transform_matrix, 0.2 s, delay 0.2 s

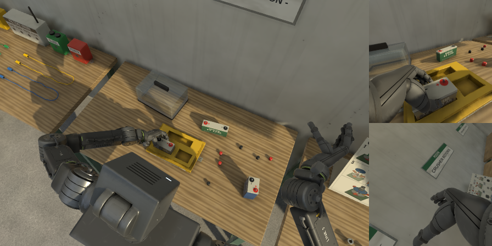R 496 -329 602, 89 43 13, 44 -90 -4, 81, tips 13 -10 103, 18 89 104, 3 90 105, -11 90 102, -24 88 86. L 458 195 65, -1 -55 -83, -100 4 -2, 37, tips 13 -13 104, 18 -63 105, 3 -63 105, -10 -62 102, -23 -62 92. Base. Camera 24 -142 1187, 45 23 -86, 46 -89 0
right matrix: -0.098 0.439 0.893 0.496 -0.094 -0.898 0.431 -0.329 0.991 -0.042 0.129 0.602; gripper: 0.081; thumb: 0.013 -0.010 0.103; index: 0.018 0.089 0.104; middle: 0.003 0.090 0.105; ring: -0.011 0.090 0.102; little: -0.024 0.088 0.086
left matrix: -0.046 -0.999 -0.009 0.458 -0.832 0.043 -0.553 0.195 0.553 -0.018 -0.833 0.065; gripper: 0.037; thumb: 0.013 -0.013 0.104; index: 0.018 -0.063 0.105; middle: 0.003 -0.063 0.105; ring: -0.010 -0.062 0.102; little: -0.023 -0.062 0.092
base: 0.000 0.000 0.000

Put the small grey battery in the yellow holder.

right matrix: -0.099 0.439 0.893 0.496 -0.095 -0.897 0.431 -0.330 0.991 -0.042 0.131 0.602
left matrix: -0.045 -0.999 -0.008 0.458 -0.832 0.042 -0.554 0.195 0.554 -0.018 -0.833 0.058; gripper: 0.022; thumb: 0.015 -0.044 0.095; index: 0.017 -0.047 0.101; middle: 0.003 -0.054 0.103; ring: -0.010 -0.059 0.101; little: -0.023 -0.061 0.092
